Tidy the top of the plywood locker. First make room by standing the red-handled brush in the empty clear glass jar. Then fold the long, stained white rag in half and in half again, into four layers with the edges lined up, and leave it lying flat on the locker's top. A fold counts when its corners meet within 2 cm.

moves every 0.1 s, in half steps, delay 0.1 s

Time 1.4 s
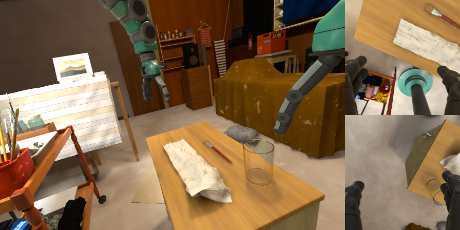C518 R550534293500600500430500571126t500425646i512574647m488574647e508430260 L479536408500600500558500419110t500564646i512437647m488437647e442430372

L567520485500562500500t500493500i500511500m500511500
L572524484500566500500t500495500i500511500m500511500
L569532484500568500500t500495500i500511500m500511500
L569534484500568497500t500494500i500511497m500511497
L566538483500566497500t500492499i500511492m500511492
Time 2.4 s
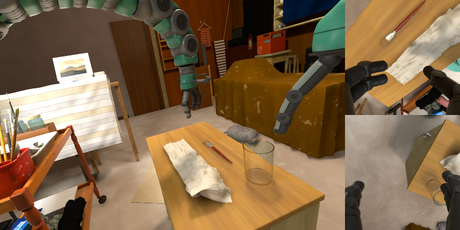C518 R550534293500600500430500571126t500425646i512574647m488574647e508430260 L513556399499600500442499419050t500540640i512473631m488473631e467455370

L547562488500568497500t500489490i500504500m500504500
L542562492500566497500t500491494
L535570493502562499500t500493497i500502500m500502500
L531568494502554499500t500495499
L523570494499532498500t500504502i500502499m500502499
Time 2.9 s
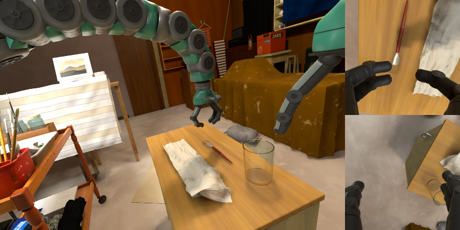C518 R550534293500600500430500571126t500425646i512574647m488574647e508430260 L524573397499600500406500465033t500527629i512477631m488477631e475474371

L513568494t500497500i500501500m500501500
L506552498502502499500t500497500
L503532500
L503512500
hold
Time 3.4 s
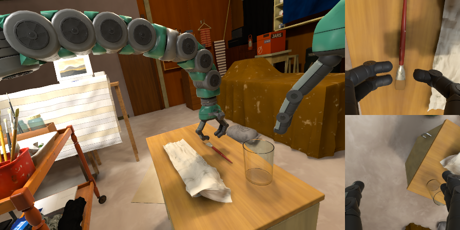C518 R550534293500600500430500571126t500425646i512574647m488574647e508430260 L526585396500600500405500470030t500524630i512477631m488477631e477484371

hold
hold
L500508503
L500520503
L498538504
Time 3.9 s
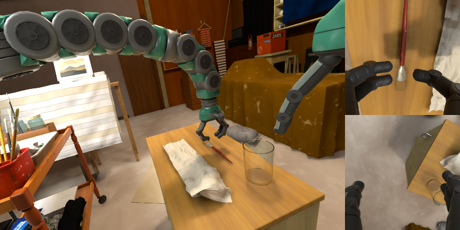C518 R550534293500600500430500571126t500425646i512574647m488574647e508430260 L527587397500600500405500470030t500524630i512477631m488477631e477486372

L498552504
L498552504500502500500
L497542502
L498530501
L500520500
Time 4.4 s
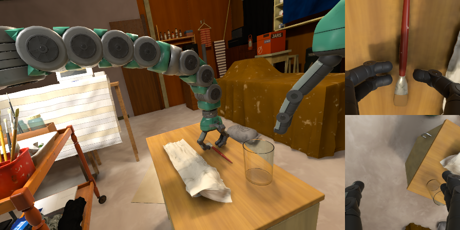C518 R550534293500600500430500571126t500425646i512574647m488574647e508430260 L526598398500600500404500471030t500524630i512477631m488477631e478496373

L499512498
hold
Li500499500m500499500
hold
Lt500498500i500503500m500503500
L500502500t500496500i500504500m500505500
L500500500i500504500
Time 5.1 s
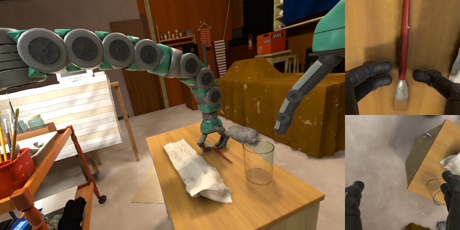C518 R550534293500600500430500571126t500425646i512574647m488574647e508430260 L526599398500600500404500471028t500523629i512478630m488478630e478496373

Lt500496500i500504500m500505500
Li500504500m500504500
Lt500497500i500504500m500504500
Lt500497500i500504500m500504500
Lt500497500i500504500m500504500
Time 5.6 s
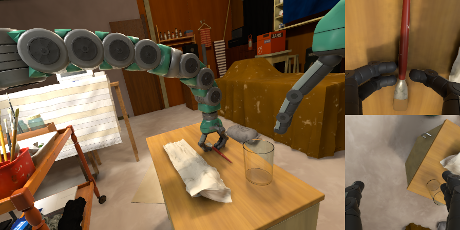C518 R550534293500600500430500571126t500425646i512574647m488574647e508430260 L526599398500600500404500471016t500518629i512484630m488485630e478496373

Lt500496500i500504500m500505500
Lt500496500i500504500m500505500
Lt500499500i500504500m500505500
Li500501500m500500499
Lt500498498i500501499m500501499
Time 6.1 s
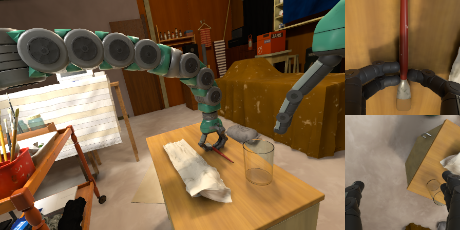C518 R550534293500600500430500571126t500425646i512574647m488574647e508430260 L526599398500600500404500471009t500515630i512489631m488490631e478496373

L500498500t500495497i500503498m500503498
L500486500t500495497m500504498
L503468500503504498500t500494498i500505498m500505498
L517440502511514491500
L531414504519526485500
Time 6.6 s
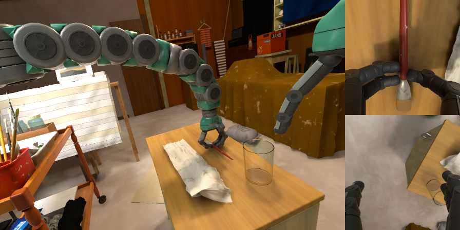C518 R550534293500600500430500571126t500425646i512574647m488574647e508430260 L528592398503600504403504475007t500514629i512489630m488490630e478489371

L537406501523532484500t500495497
L540406496525534483500
L543410489526536482500
L543412484528538480500
L545414477527538479500
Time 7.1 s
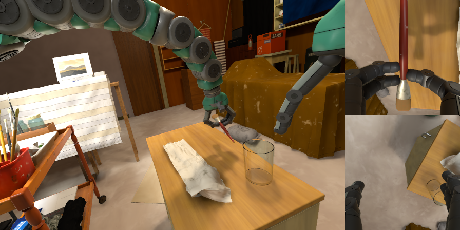C518 R550534293500600500430500571126t500425646i512574647m488574647e508430260 L539567396524594523403522511007t500514629i512489630m488490630e475466358

L543422471527538479500
L542426466529538479500
L543434461529538479500
L539442456527538479500
L537448453527538479500
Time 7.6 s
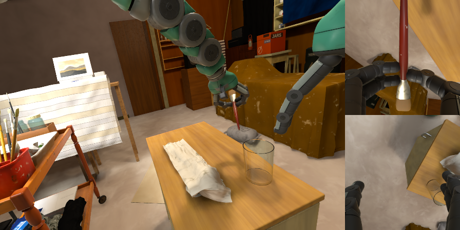C518 R550534293500600500430500571126t500425646i512574647m488574647e508430260 L551548387551580532419531550007t500514629i512489630m488490630e471453342

L534452450529538479500
L529460446529538479500
L525468442528538480500
L519476441528538480500
L518482439528538478500e485508504
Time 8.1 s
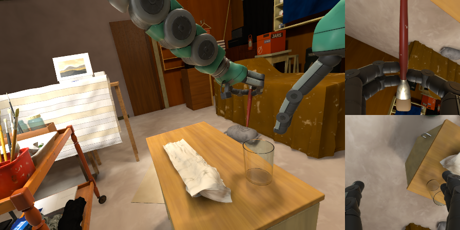C518 R550534293500600500430500571126t500425646i512574647m488574647e508430260 L559537372575560528449526582007t500514629i512489630m488490630e468448337

L515488439528538478500
L510492441527538479500
L504498441527540479500
L501506443527538479500
L497514451523534481500
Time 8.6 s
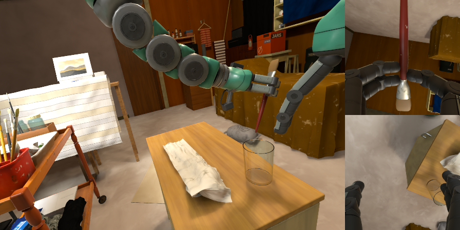C518 R550534293500600500430500571126t500425646i512574647m488574647e508430260 L562535355592538511485509598007t500514629i512489630m488490630e467455336

L497516464517526486500
L498512478511516491500
L500508490506508495500
hold
hold
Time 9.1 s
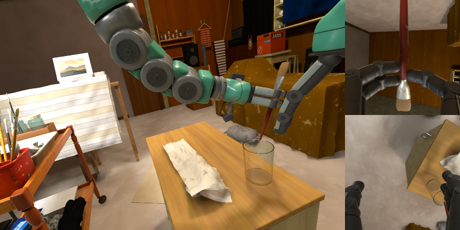C518 R550534293500600500430500571126t500425646i512574647m488574647e508430260 L562537349595531501499499600007t500514629i512489630m488490630e467460336

hold
L497508500
L496518501
L493534501
L488548502
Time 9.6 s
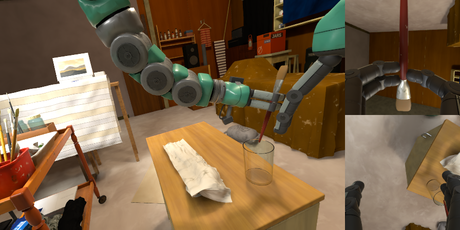C518 R550534293500600500430500571126t500425646i512574647m488574647e508430260 L561541350595531501499499600007t500514629i512489630m488490630e468463336

L487558503
L487562503
L484566502
L484566502
L488552502
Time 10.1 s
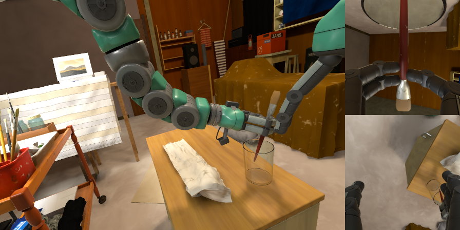C518 R550534293500600500430500571126t500425646i512574647m488574647e508430260 L557558350595531501499500600007t500514629i512489630m488490630e471478339

L491536502
L491528502
L493524501
L496514501t500496498i500505497m500505497
hold
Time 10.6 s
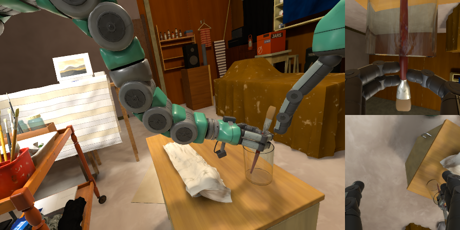C518 R550534293500600500430500571126t500425646i512574647m488574647e508430260 L555566350595531501499500600007t500514629i512489630m488490630e471484340

hold
hold
Lt500498499i500503499m500503499
Lt500499500i500500501m500500501
Lt500501500i500499500m500499500
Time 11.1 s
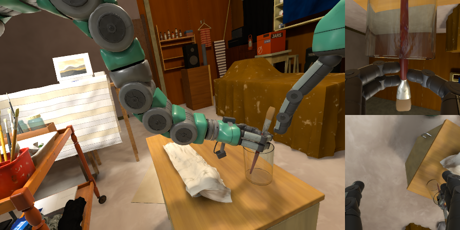C518 R550534293500600500430500571126t500425646i512574647m488574647e508430260 L555566351595531501499499600008t500515630i512489630m488490631e471484340

Lt500501500i500498500m500498500
Lt500502499i500498499m500498499
Lt500503499i500497499m500497499
Lt500508500i500491500m500490500
Lt500509501i500490500m500489500
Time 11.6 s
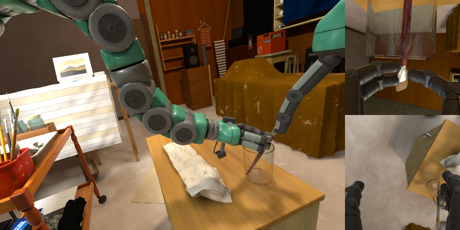C518 R550534293500600500430500571126t500425646i512574647m488574647e508430260 L555566351595531501499499600017t500519629i512484630m488485630e471484340

Lt500506501i500492501
Lt500503500m500495500
hold
Li500499500
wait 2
L492492499500500503500e493484508
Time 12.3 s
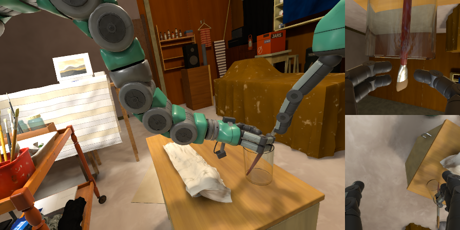C518 R550534293500600500430500571126t500425646i512574647m488574647e508430260 L555566351595531501499499600032t500525629i512476631m488476630e471484340

L477476500499500508500e484458502
L467462501498500514500
L466454499499500518500
L473440498500500523500
L480432498499502531500
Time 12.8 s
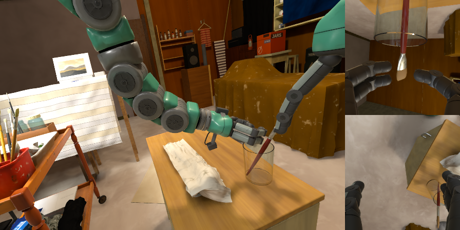C518 R550534293500600500430500571126t500425646i512574647m488574647e508430260 L548557350591541501499500600032t500525629i512476631m488476630e466466338

L483428501499502534500
L480434511499500537500
L480452516499500534500
L484470515502500524500
L488488514502500519500e485474522
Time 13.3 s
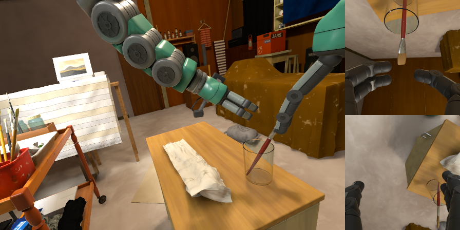C518 R550534293500600500430500571126t500425646i512574647m488574647e508430260 L542542352576565500499501600032t500525629i512476631m488476630e457443343

L491496507500500516500e491484517
L492494506498500514500e489488519
L494490515502498512500e493486511
L499486518503498508500e507482487
L493492513502500512500e518482465
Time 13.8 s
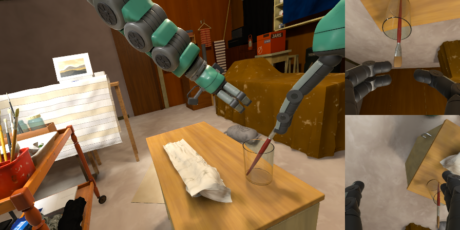C518 R550534293500600500430500571126t500425646i512574647m488574647e508430260 L540540356567574501499500600032t500525629i512476631m488476630e455439345

L490496513500500516500e520486458
R500500500 L487498513500500516500e518494458
L484502515500500516500e513500464
L483504514498500517500e510504477
L484502515498500517500e506504488
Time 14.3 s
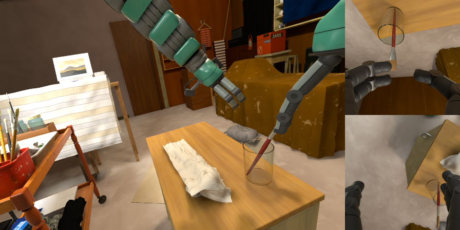C518 R550534293500600500430500571126t500425646i512574647m488574647e508430260 L537539359557582501499499600032t500525629i512476631m488476630e459437335

L488498517500500516500e505504496
L483498521499500518500
L478496530498500527500
L472496535498500532500
L467498539499500537500
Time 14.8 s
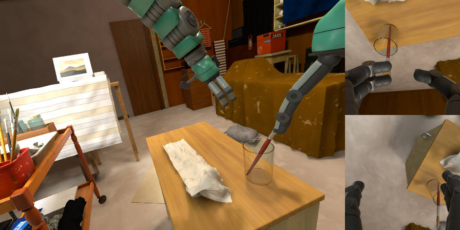C518 R550534293500600500430500571126t500425646i512574647m488574647e508430260 L531539366539592501499500600032t500525629i512476631m488476630e460440337

L467498542498500540500
L471496541497500535500
L481494533499500524500
L489496522498500514500
L495498509
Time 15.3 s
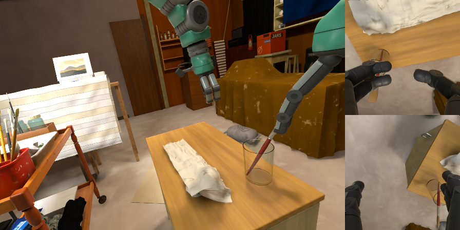C518 R550534293500600500430500571126t500425646i512574647m488574647e508430260 L523539375511599501499499600032t500525629i512476631m488476630e462445351

L498500501500500503500
hold
hold
Lt500501502i500498502m500499502
Lt500510510i500489510m500489510
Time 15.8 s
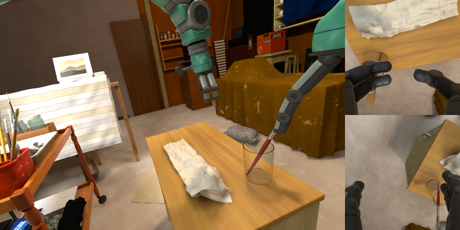C518 R550534293500600500430500571126t500425646i512574647m488574647e508430260 L523538376509600501499500600033t500526630i512476631m488476631e463445352

Lt500525516i500471516m500472516
Lt500541514i500458514m500458514
Lt500535507i500463506m500463506
Lt500524500
Lt500511498i500492498
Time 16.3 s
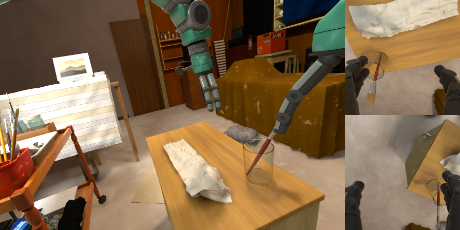C518 R550534293500600500430500571126t500425646i512574647m488574647e508430260 L523538376509600500499500600125t500570647i512428648m488428647e463445352

hold
hold
L494502505500508500500t500495500i500504500m500505500
L489502512500520500500t500489500i500510500m500510500
L481502521500538500500t500489500i500512500m500511500
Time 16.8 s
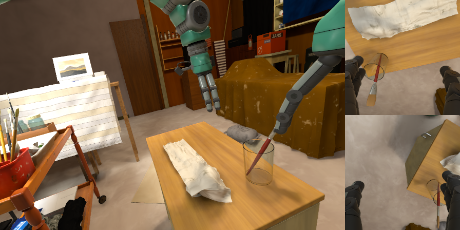C518 R550534293500600500430500571126t500425646i512574647m488574647e508430260 L521539376509600500506500600120t500569646i512431647m488432647e462445353

L472504530503552500500t500491499i500511499m500510499
L467508536503560500500t500493499i500511499m500510499
L466512537503566500500t500494500i500512500m500511500
L466516537503566500500t500494500i500513500m500512500
L465516536503566500500t500494500i500513500m500512500
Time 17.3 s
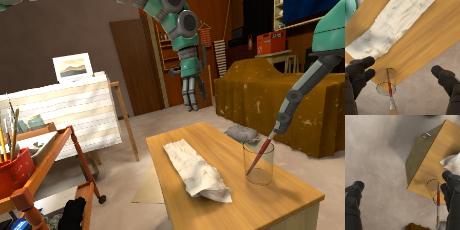C518 R550534293500600500430500571126t500425646i512574647m488574647e508430260 L513541386508600498558497582090t500557646i512450646m488449647e455448360

L466518535503566500500t500492500i500512500m500512500e478516530
L469518535503566500500t500492500i500512500m500512500e484512528
L468520533503568500500t500491500i500512500m500512500e484514528
L468522533503568500500t500491500i500512500m500512500e486512524
L469524532504566502500t500491500i500505500m500510500e487514523
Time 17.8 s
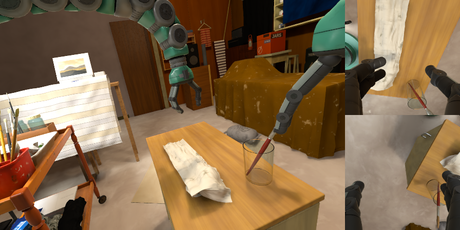C518 R550534293500600500430500571126t500425646i512574647m488574647e508430260 L504547395505600496595496532060t500545646i512468646m488467647e450452368

L471524534504566502500t500490500i500505500m500505500e491510520
L471524534503566500500t500488500m500504500e489512522
L471526531503566500500t500488500i500503500e491510517
L472530530503566500500t500494499i500506499m500507499e491516517
L472534530503566500500t500498500i500501500m500501500e494516515
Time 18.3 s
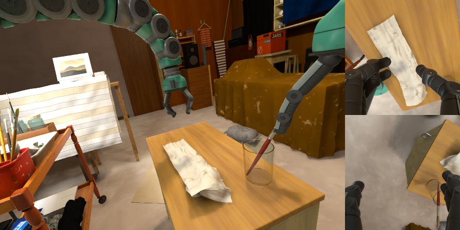C518 R550534293500600500430500571126t500425646i512574647m488574647e508430260 L496554403502600496596497471038t500529646i512474646m488475647e448455374

L471536528503566500500t500496499i500502499m500502499
L472536525504568502500t500498500i500498500m500498500e490522516
L475538523504568499500e493522513
L478542520503566500500e497522512
L480548523503564500500e497526515
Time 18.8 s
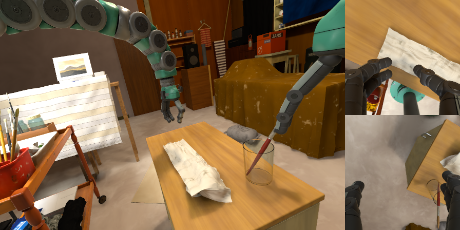C518 R550534293500600500430500571126t500425646i512574647m488574647e508430260 L489564410500600498561498421036t500527645i512474646m488475646e446461379

L482552522504558499500
L484556518503538500500
L489558512503516500500
L493548508502504499500
L498530504
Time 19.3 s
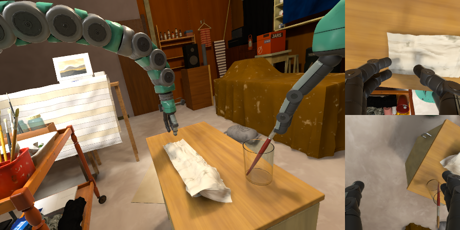C518 R550534293500600500430500571126t500425646i512574647m488574647e508430260 L485579414500600500535500406036t500527645i512474646m488475646e444472384

L498512501
hold
hold
hold
L500506500
L500516500
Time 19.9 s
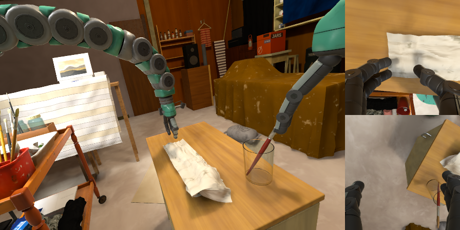C518 R550534293500600500430500571126t500425646i512574647m488574647e508430260 L485580415500600500535500406036t500527645i512474646m488475646e444473384

L498530501
L498542501
L500550500500498500500
L500550500
L500540500
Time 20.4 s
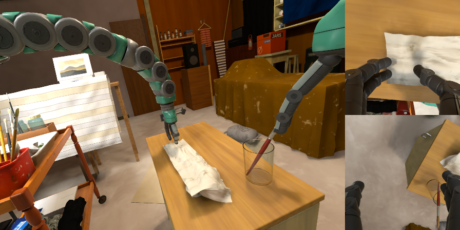C518 R550534293500600500430500571126t500425646i512574647m488574647e508430260 L485591415500600500536500407036t500527645i512474646m488475646e445481387

L498526501t500498500i500501500m500502500
L499514498t500496500i500504500m500504500
L501504494t500496500
L501504492t500496501m500504501
L501504492t500496501i500503501m500504501
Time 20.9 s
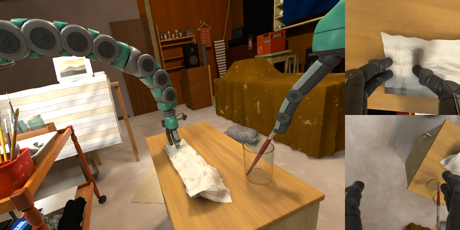C518 R550534293500600500430500571126t500425646i512574647m488574647e508430260 L485595415500600500536500407029t500524645i512477646m488478646e446483387

L501504492t500495500i500504500m500504500
Lt500494500i500504500m500505500
L501506494t500494500i500505500m500505500
L501504492t500495500
L501504492t500495500i500504500m500505500
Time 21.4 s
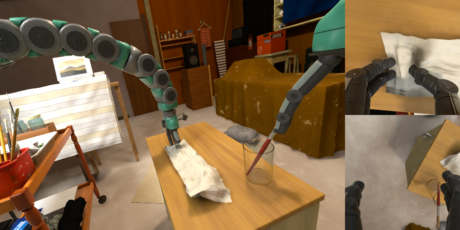C518 R550534293500600500430500571126t500425646i512574647m488574647e508430260 L486595413500600500536500407016t500516646i512482646m488483646e447483386

L501506492t500495500i500504500m500505500
L501504492t500495500i500504500m500505500
L499504493t500495500i500504500m500505500
L501504494t500495500i500504500m500505500
L501504494t500495500i500504500m500505500
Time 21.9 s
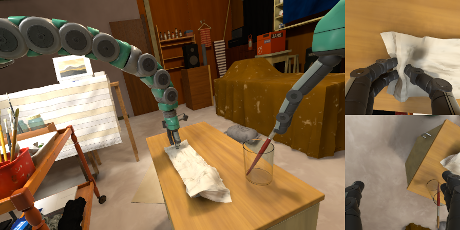C518 R550534293500600500430500571126t500425646i512574647m488574647e508430260 L486595412500600500536500407003t500509645i512487646m488489646e447483385

Lt500495500i500504500m500505500
L498502497t500495500i500504500m500505500
L499500498t500499499i500505500m500501499
L499494498i500505500
L501476494501500502500i500506500m500500499
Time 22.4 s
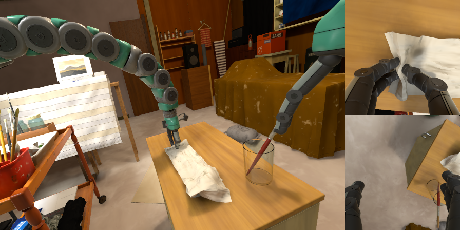C518 R550534293500600500430500571126t500425646i512574647m488574647e508430260 L486594411500600500536500407000t500507646i512491647m488491647e447482385

L503456488504500502500i500506500e518454468
L508436475508500504500i500507499e528436442
L514424463509500505500t500495498i500504498m500503499
R500500500 L514436469508500504500t500489495i500508495m500507497
L508462478505500503500t500484492i500512493m500511495
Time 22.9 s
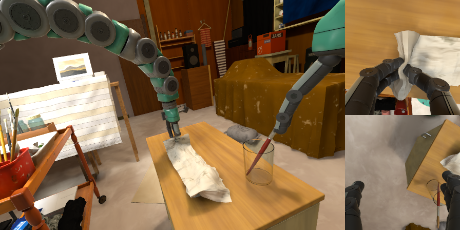C518 R550534293500600500430500571126t500425646i512574647m488574647e508430260 L489580406498600506536506407000t500507646i512494648m488492646e452468370

L503480490t500484491i500514493m500511495
Lt500484492m500510496
hold
Lt500485492
hold
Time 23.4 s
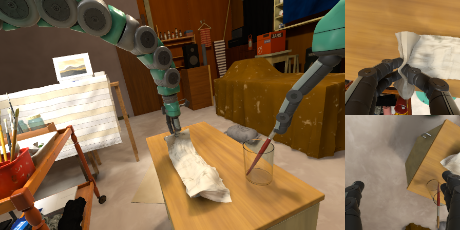C518 R550534293500600500430500571126t500425646i512574647m488574647e508430260 L489576404497600508536508407000t500506645i512494647m488493646e453466368

hold
hold
L502488496501500502500
L503470490503500500500
L506444482506502501500
L507420477507502502500
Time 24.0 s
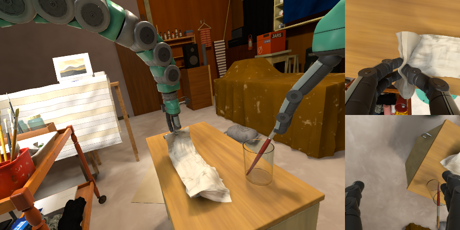C518 R550534293500600500430500571126t500425646i512574647m488574647e508430260 L489570402497599510536511407000t500506645i512494647m488493646e453461363

L510406471508502504500
L509402470508502504500
L508400468508502504500
L508398468508502504500
L511400468508502504500
